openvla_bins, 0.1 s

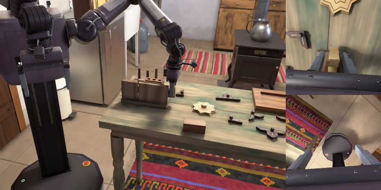R -289 -20 804, -1 87 49, -92 18 -35, 110. L 140 -18 1243, -1 87 48, -27 46 -84, 44. Base. Camera 660, 1 -87 -49

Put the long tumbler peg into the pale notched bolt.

128 128 128 128 128 128 255 128 128 128 128 128 128 101 128 128 128
